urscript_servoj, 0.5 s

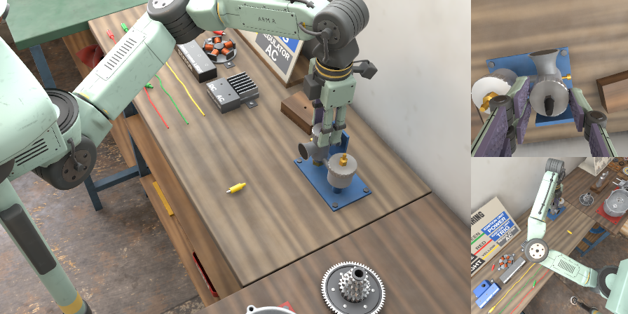R joints -14 111 74 87 -110 -106 122, 656 -284 976, 0 0 -100, 36 93 0, 42. Torso joints 558. Base. Camera 93 -710 1710, 40 50 -77, 77 -64 -2
servoj([-0.2417, 1.9286, 1.2924, 1.5244, -1.9261, -1.8470, 2.1302])
rq_move(166)
set_torso([0.558])
set_base([0.000, 0.000, 0.0000])

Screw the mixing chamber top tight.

servoj([-0.2273, 1.8951, 1.2617, 1.5200, -1.8989, -1.8814, 2.4052])
rq_move(187)
set_base([0.000, 0.000, -0.0004])
